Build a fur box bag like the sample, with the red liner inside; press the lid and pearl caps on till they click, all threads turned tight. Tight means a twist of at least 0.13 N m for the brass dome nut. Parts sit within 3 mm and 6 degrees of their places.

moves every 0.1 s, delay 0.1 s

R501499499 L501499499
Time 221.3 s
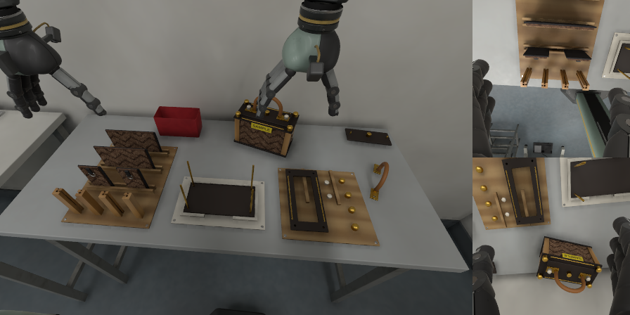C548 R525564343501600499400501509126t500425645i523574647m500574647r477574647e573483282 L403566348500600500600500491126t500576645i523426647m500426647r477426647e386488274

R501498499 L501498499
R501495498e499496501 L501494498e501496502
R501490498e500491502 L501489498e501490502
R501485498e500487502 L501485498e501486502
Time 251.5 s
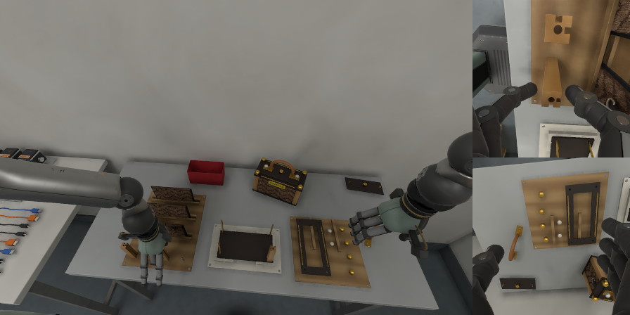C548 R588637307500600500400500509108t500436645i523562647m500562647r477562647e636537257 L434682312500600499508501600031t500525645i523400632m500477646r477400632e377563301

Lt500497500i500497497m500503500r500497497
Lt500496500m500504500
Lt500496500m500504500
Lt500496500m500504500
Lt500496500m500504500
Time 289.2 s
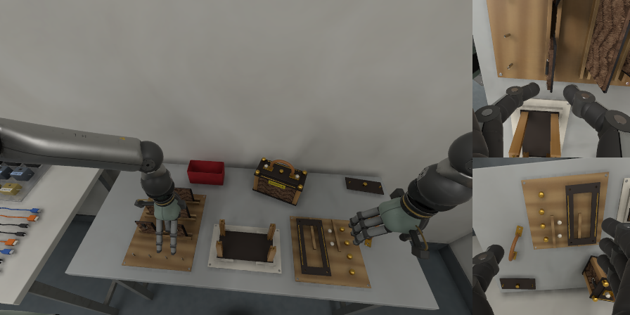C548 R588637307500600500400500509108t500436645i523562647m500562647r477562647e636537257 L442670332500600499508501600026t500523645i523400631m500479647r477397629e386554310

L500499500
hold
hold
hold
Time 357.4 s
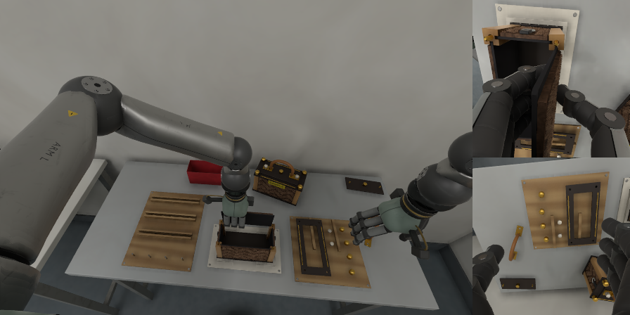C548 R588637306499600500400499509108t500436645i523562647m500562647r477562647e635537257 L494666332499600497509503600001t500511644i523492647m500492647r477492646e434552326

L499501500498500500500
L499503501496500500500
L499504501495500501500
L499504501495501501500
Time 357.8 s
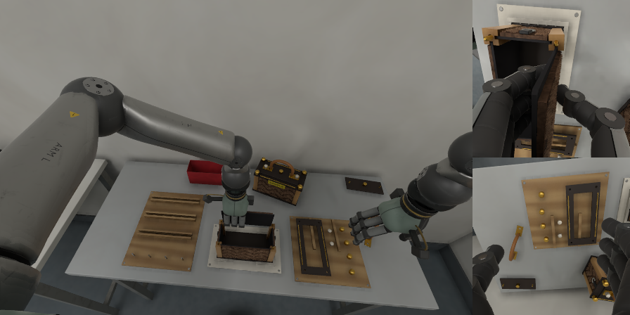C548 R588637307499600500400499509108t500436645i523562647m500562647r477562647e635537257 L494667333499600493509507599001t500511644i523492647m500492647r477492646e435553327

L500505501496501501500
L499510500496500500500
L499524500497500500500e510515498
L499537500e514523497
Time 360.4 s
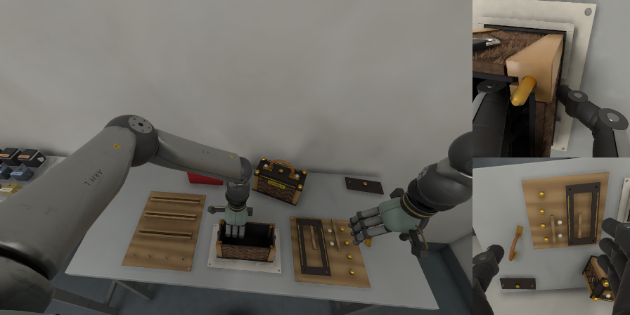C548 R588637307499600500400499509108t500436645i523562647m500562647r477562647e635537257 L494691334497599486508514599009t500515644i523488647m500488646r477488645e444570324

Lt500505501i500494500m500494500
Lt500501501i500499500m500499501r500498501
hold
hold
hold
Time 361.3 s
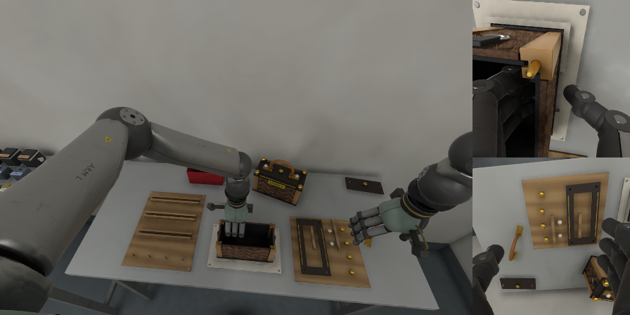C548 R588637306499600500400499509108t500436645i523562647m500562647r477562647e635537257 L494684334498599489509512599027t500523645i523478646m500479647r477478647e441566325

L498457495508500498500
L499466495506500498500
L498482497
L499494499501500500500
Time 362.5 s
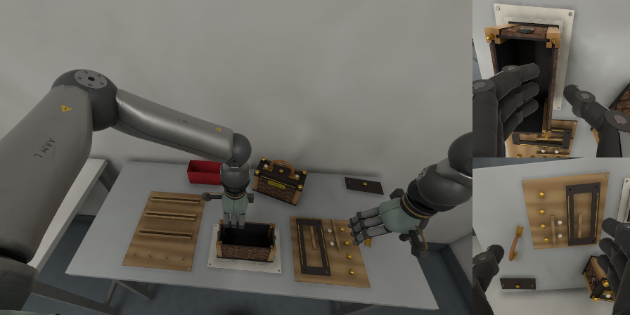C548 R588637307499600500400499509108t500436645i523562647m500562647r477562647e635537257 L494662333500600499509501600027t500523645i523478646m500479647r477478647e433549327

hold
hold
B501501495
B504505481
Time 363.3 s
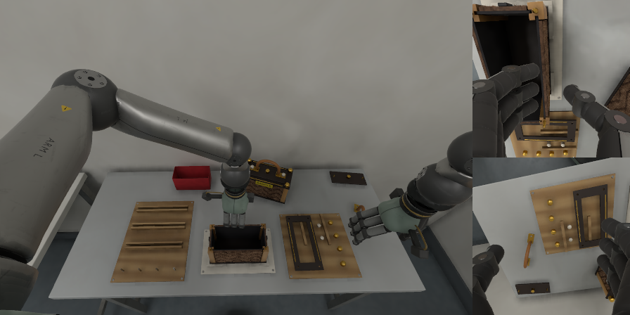C548 R588637307499600500400499509108t500436645i523562647m500562647r477562647e635537260 L494662334500600499509501600027t500523645i523478646m500479647r477478647e431549325

B509510462
B504505482
hold
hold
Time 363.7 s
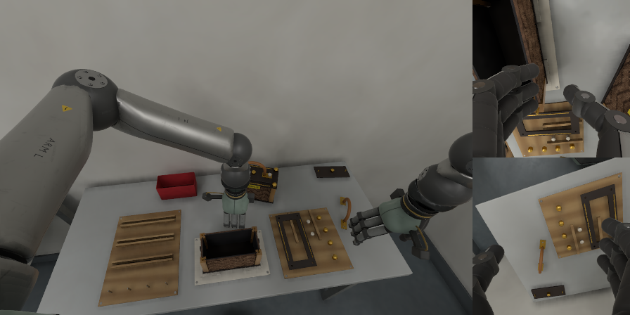C548 R588637306499600500400499509108t500436645i523562647m500562647r477562647e635537256 L494662333500600499509501600027t500523645i523478646m500479647r477478647e433549326

hold
L498500500
hold
hold
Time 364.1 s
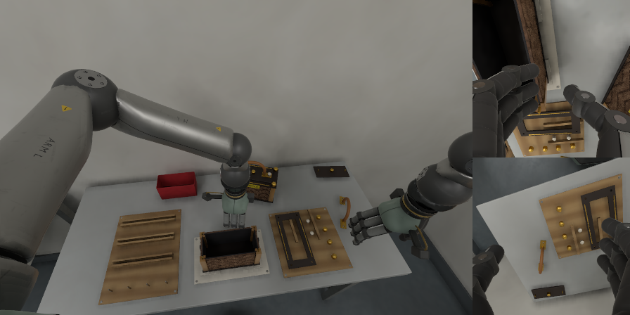C548 R588637307499600500400499509108t500436645i523562647m500562647r477562647e635537257 L494662333500600499509501600027t500523645i523478646m500479647r477478647e433549327

hold
hold
L486501509500490500500t500501500i500499500m500499500r500499500
L472504520500478500500t500505500i500496500m500496500r500496500
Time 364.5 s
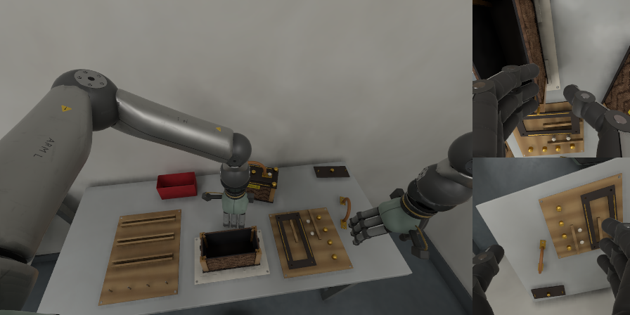C548 R588637306499600500400499509108t500436645i523562647m500562647r477562647e635537257 L493662333500600499507501600027t500523645i523478646m500478647r477478647e433549326

L461506529500470500500t500508500i500492500m500492500r500493500
L455507535500465500500t500510500i500490500m500490500r500490500
L453507537500463500500t500511500i500489500m500489500r500489500
L454507535501463500500t500512500i500489500m500488500r500488500
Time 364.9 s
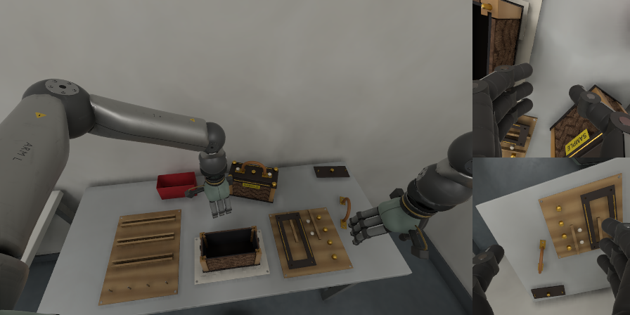C548 R588637307500600500400499509108t500436645i523562647m500562647r477562647e635537257 L476665348500600499460501592043t500531645i523470647m500470647r477470647e421552325

L454506535501463500500t500513500i500488500m500488500r500488500e480508495
L453506536501462500500t500513500i500488500m500488500r500488500
L454507535501463500500t500513500i500488500m500488500r500488500
L453508536500463500500t500512500i500489500m500488500r500489500
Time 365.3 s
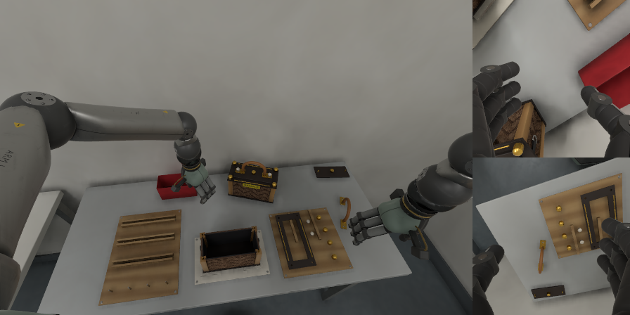C548 R588638306499600500400499509108t500436645i523562647m500562647r477562647e635538257 L454669365500600500413500550075t500547645i523454647m500454647r477454647e408558322

L453507537500463500500t500512500i500489500m500489500r500489500
L455506535501464500500t500511500i500490500m500490500r500490500
L462505528501470500500m500493499
L472504521501477500500
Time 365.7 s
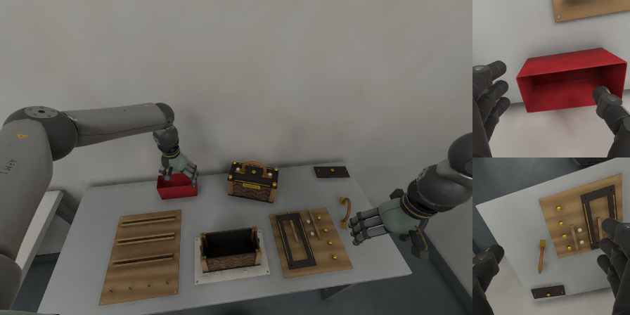C548 R588638306500600500400500509108t500436645i523562647m500562647r477562647e636538256 L437672379501600500400501504098t500558646i523443647m500442647r477442647e408563320

L484501511501487501500
hold
hold
L500499499
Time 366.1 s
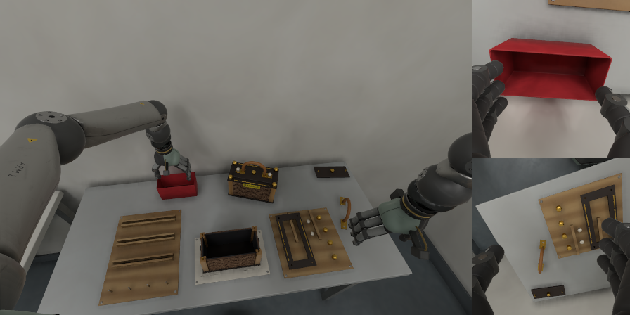C548 R588638306500600500400499509108t500436645i523562647m500562647r477562647e636538256 L431673384500600500401500488103t500561645i523441647m500440647r477441647e410566321

hold
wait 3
L500499498
L500499498
L500499498
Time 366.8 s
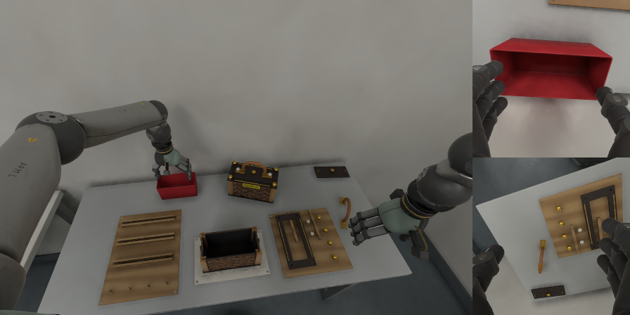C548 R588638306500600500400499509108t500436645i523562647m500562647r477562647e636538257 L431673384500600500401500488103t500561645i523441647m500440646r477441647e411566321

hold
hold
L500510499500500499500
L500522499499499499500
L499526498
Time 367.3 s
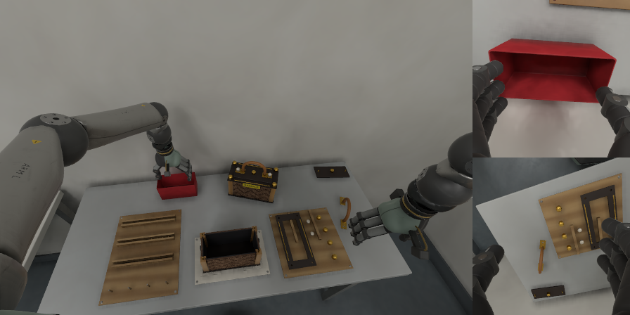C548 R588638306500600500400500509108t500436645i523562647m500562647r477562647e636538257 L431676384501600500401501488103t500561645i523441647m500440646r477441647e411567321

L499523498
L499514498
hold
hold
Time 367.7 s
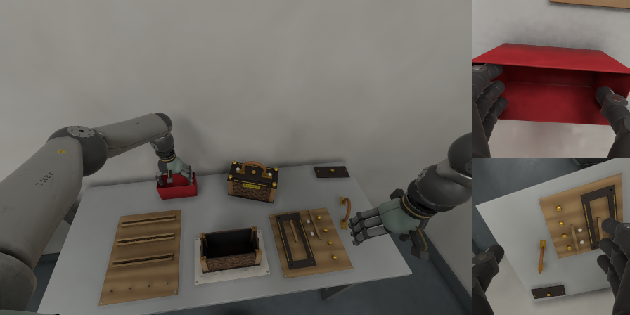C548 R588638306499600500400499509108t500436645i523562647m500562647r477562647e635538256 L431684384501600499401501487103t500561645i523441647m500440646r477441647e418574321

hold
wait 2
Lt500504499i500496499m500497500r500496499
Lt500507499i500493499m500494500r500493499
Lt500509500i500491500m500492500r500491500
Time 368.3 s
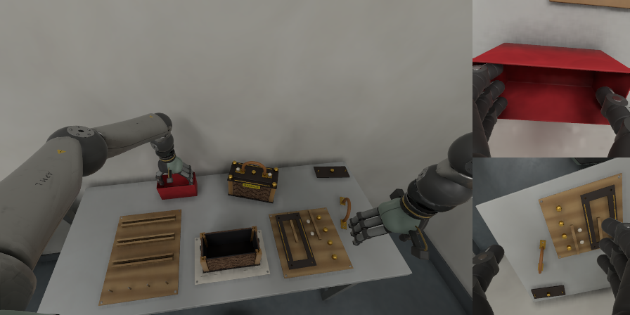C548 R588638306499600500400499509108t500436645i523562647m500562647r477562647e636538256 L431684384501600499401501487105t500562645i523440647m500439647r477440647e418574321

Lt500507500
Lt500505500
Lt500506498i500497499m500497499r500497499
Lt500507498i500497499m500496499r500497499
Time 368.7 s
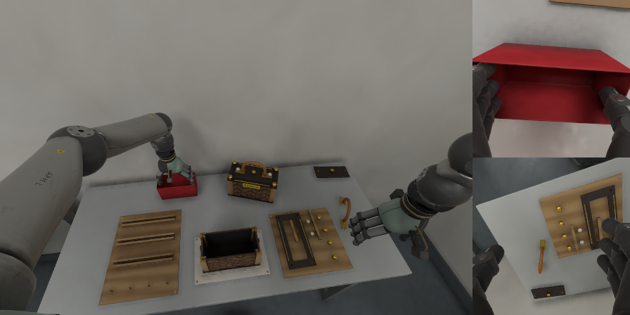C548 R588638306499600500400499509108t500436645i523562647m500562647r477562647e636538257 L431684384501600499401501487114t500566646i523433647m500434647r477433647e418574321

Lt500508498i500496499r500496499
Lt500509498m500495499
Lt500510497i500495499r500495498
Lt500511496i500495498m500494498r500495498
Lt500512496m500494498r500494498
Lt500512495i500494498r500494498
L499490498t500513495m500493498r500493498
L499474498t500514494r500493497
L498458499t500515494i500493497m500493497r500493497e481470501
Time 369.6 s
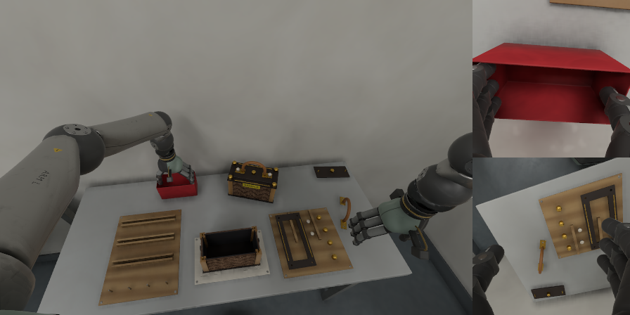C548 R588638306499600500400499509108t500436645i523562647m500562647r477562647e635538256 L431681384501600499401501487115t500566646i523433647m500433648r477433648e417573321

L499449498t500516493r500492497
L500445497i500492497m500492497
L502444496i500491497m500491497r500491497
L509452488t500516494r500490497
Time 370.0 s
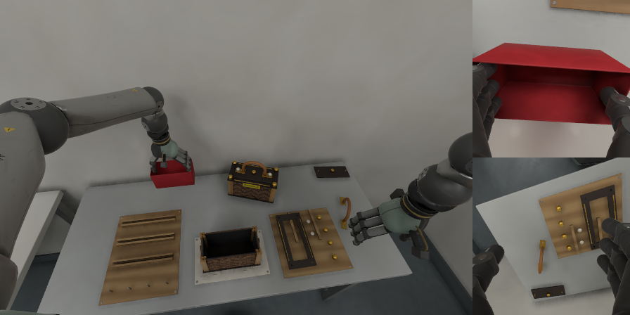C548 R588637306500600500400500509108t500436645i523562647m500562647r477562647e636538256 L432659383501600500401501487115t500566646i523433647m500433647r477434647e407559321

L519462476499500499500i500491497m500490497e486473496
L527477465i500490496m500490496r500490496e488479495
L532490459498500499500e491491497
L535498457498500498500m500490496r500490496e495499498
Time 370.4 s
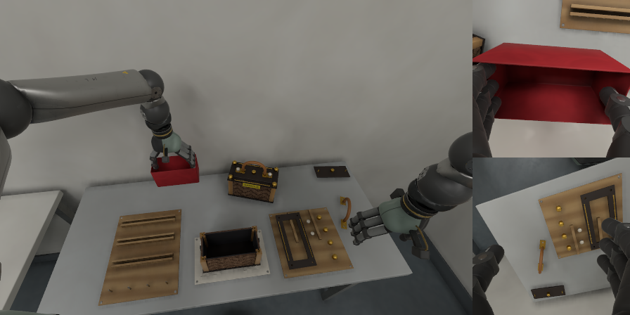C548 R588637306500600500400500509108t500436645i523562647m500562647r477562647e636537256 L441645372502600499401501487115t500565646i523433647m500433647r477433647e399547318

L535499457498500498500i500490496r500489496
L535499457498501498500i500489496m500489496e503499501
L535500458498501498500e509493504
L535500457498500498500r500489495
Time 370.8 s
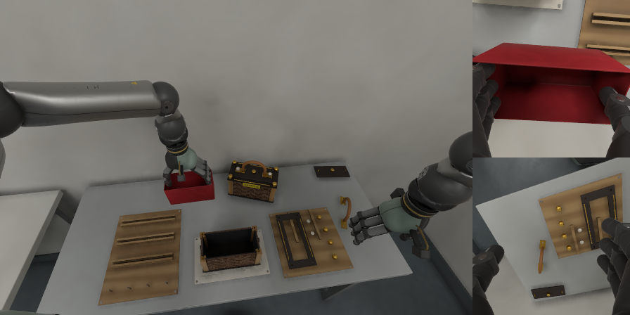C548 R588637306499600500400499509108t500436645i523562647m500562647r477562647e636537256 L456645354504600497401503488115t500565646i523432647m500432647r477432647e397546317

L535499457i500489496
L534500456498500499500m500489495r500489495
L534499458498500498500t500518493
L535500457498500498500r500488496
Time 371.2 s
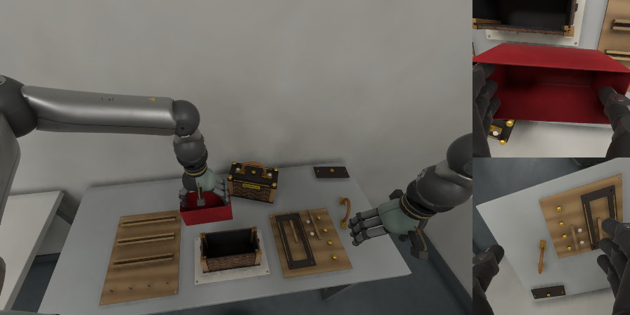C548 R588638307499600500400499509108t500436645i523562647m500562647r477562647e635538257 L472646335505600494401505487115t500564646i523431647m500432647r477432646e402547320

L535499457498501498500i500489496m500489496e523505509
L530504462t500519493e525506508
L522512472499500499500e521510506
L512512483m500489496e512512503
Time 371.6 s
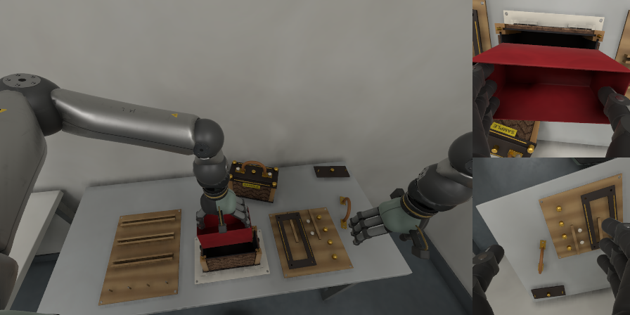C548 R588638307499600500400499509108t500436645i523562647m500562647r477562647e635538257 L487649318507599492401506488115t500564646i523431647m500431647r477431647e413551324

L503507493e504508501
Lt500520492e500502500
L498498500t500521492
hold
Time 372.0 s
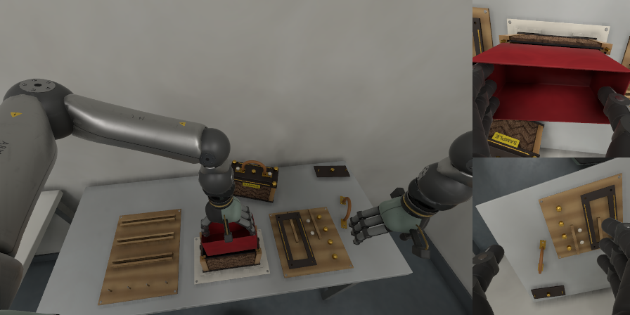C548 R588637307499600500400499509108t500436645i523562647m500562647r477562647e635537257 L488649316508599492401507488115t500563646i523431647m500431647r477431647e415552324

hold
hold
L499503499
L499506499500500501500t500522491
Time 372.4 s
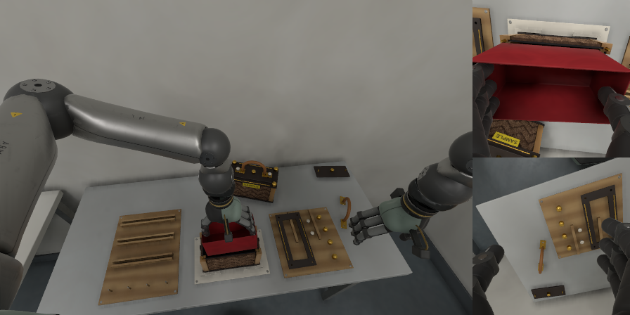C548 R588637307499600500400499509108t500436645i523562647m500562647r477562647e635537257 L488650316508599492401507488115t500564646i523431647m500431647r477431647e415552324

L498507499
L499505500
L499503501
L499501500501500500500t500522491
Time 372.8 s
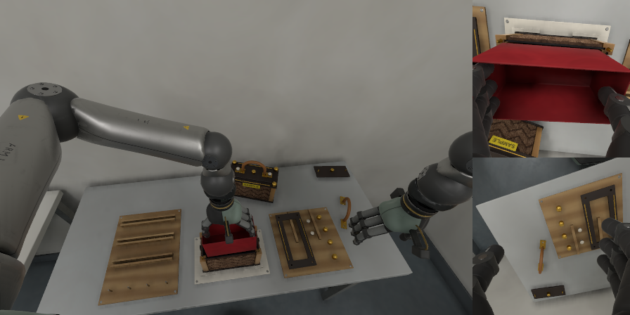C548 R588637307499600500400499509108t500436645i523562647m500562647r477562647e635537257 L488652316506599492401505488115t500564646i523431647m500431647r477431647e416554324

L499502496505499501500t500523491
L499503493508499501500
L500501494506500500500
Li500489495r500488495
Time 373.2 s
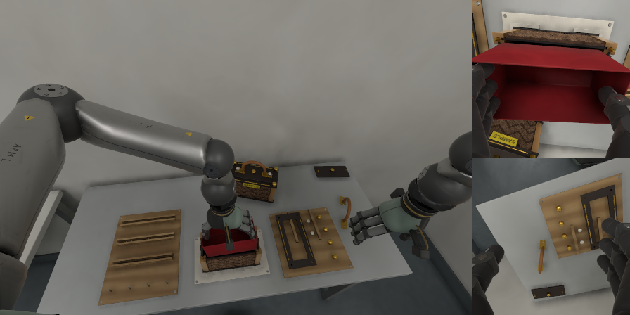C548 R588637307499600500400499509108t500436645i523562647m500562647r477562647e635537257 L488654315505600499401505487115t500564646i523431647m500432647r477432647e418554324

Lt500523490
hold
Lm500488495
Lr500487495
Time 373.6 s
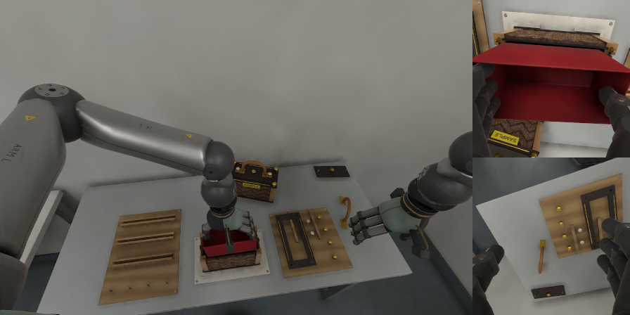C548 R588637307499600500400499509108t500436645i523562647m500562647r477562647e635537257 L488654315506600500401506487115t500564646i523432647m500432647r477432647e418554324

L498500499i500488495
Lm500487495
L498500499
hold
Li500487495
Lm500487495r500486494
L498499499
L496499499500500501500r500486495
L496500498m500487495
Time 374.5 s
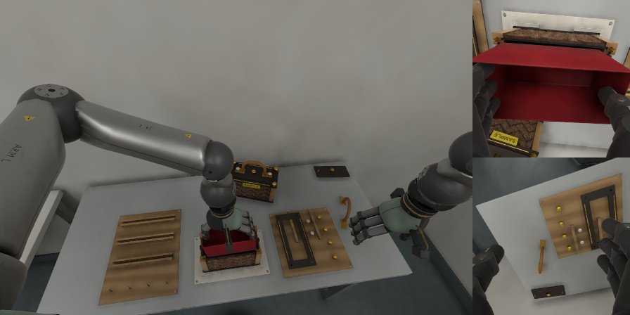C548 R588637307499600500400499509108t500436645i523562647m500562647r477562647e635537257 L488654315506600500401506487115t500564646i523431646m500431647r477432647e417554324

L498502498
L499504499t500523491r500486494
L499504499
L500503499
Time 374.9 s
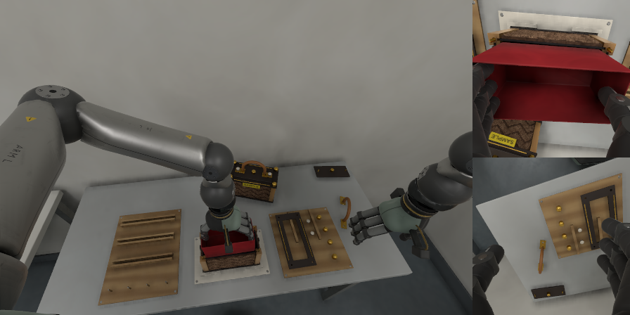C548 R588637307499600500400499509108t500436645i523562647m500562647r477562647e635537257 L487655315505600500401505487115t500564646i523431646m500431647r477431647e418555324

hold
Li500487496
hold
hold
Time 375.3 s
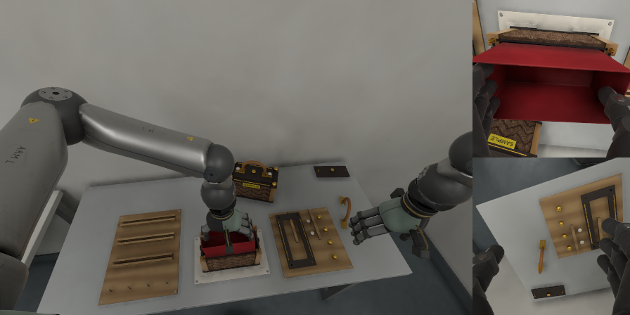C548 R588637307499600500400499509108t500436645i523562647m500562647r477562647e635537257 L488656315505600500401505487115t500564646i523431647m500431647r477431647e418556324

L500504499500500503500i500487495
L502510499500500505500
L503520499500499504500m500486495r500486494
L502529499500499503500i500487494e517517500
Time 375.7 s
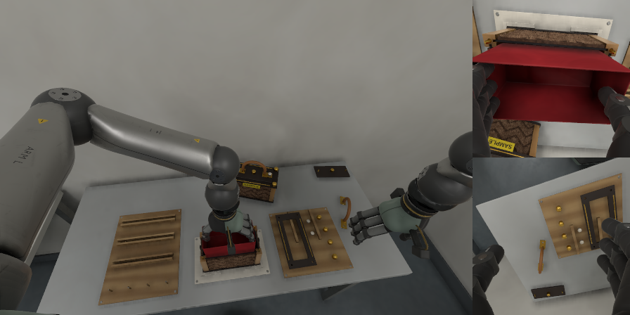C548 R588637307500600500400500509108t500436645i523562647m500562647r477562647e636537257 L488658315501600500401501487115t500564646i523431647m500431647r477431647e422557325

L500538499e514522498
L499542499m500486494e508524497
L498534498500500500500e507523496
L498521499e506515497
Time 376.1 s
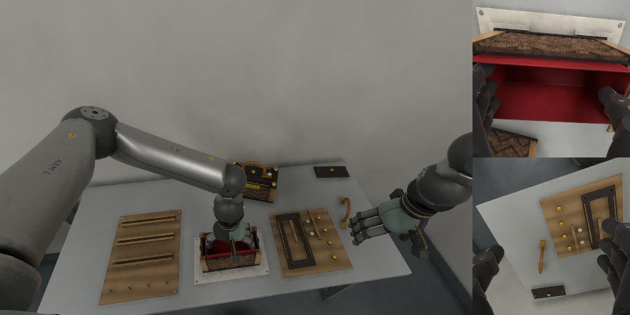C548 R588638307499600500400499509108t500436645i523562647m500562647r477562647e635537257 L489675315498600499401498487115t500564646i523431647m500431647r477431647e427566325

L499510499
hold
hold
L499500499500500501500
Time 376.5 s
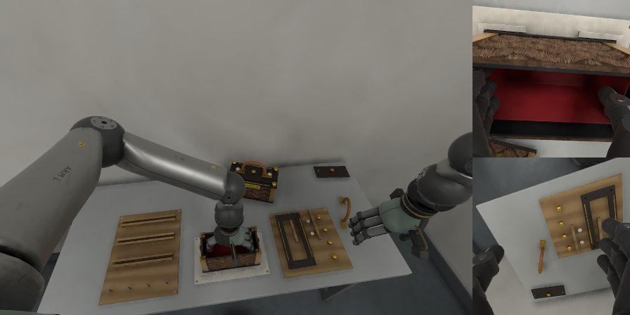C548 R588637307499600500400499509108t500436645i523562647m500562647r477562647e635537257 L489681315498600499401498487115t500564646i523431647m500431647r477431647e428570324

Lr500486493
Lm500487493
Lt500511496i500495497m500494497r500494497
Lt500502498i500503499m500502499r500503499
Lt500500499i500505500m500505500r500506500
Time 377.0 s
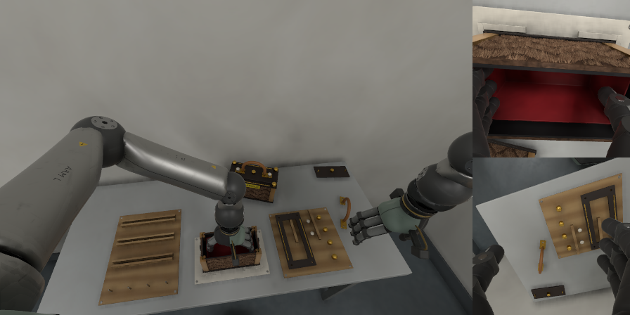C548 R588637307499600500400499509108t500436645i523562647m500562647r477562647e635537257 L489681315497600499401497486114t500563646i523431646m500431646r477432646e429570324

Li500506500m500506500r500506500
Lt500498501i500504501m500504501r500505501
Lt500484502i500510502m500509502r500510502
Lt500502500i500502500m500502500r500501501
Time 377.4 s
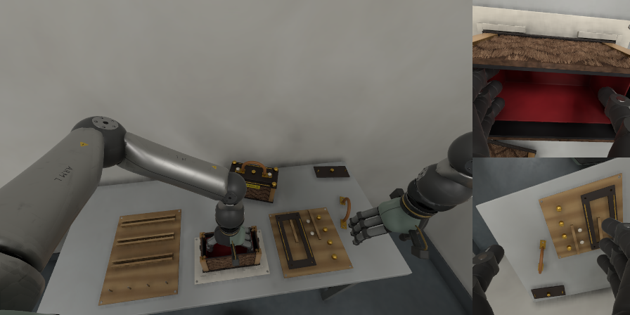C548 R588637307499600500400499509108t500436645i523562647m500562647r477562647e635537257 L489681315497600499401497487107t500562645i523438647m500438647r477439646e429570324

Lt500503500r500500501
Lt500506498r500497499
Lt500502499
hold
Lr500499500
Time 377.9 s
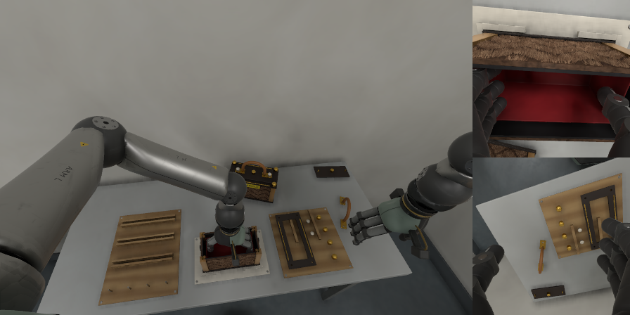C548 R588637307499600500400499509108t500436645i523562647m500562647r477562647e635537257 L489681315497600499401497487105t500562645i523439646m500439646r477439646e429570324

hold
R497501500 L499497499
R490511505500499500500t500498500i500502500m500502500r500502500 L499487499
R482522512501497500500e490509528 L497475499
R476531517501496499500e486514537 L489466499
R473536519501495499500e483522539 L479464498
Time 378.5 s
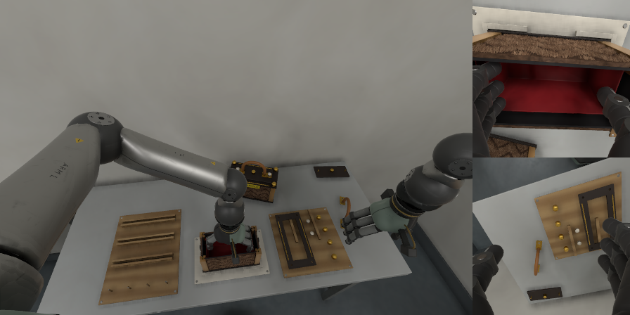C548 R584643310499600501400499507110t500435645i523563647m500563647r477563647e633539263 L488675315497600500401497487105t500562645i523439646m500439646r477439647e428567325

R471537520502495500500 L464473497
R470537519502496500500 L451485495500500499500
R471536519502496500500 L446491494e446488485
R471537519502495500500 L445492495e447487481
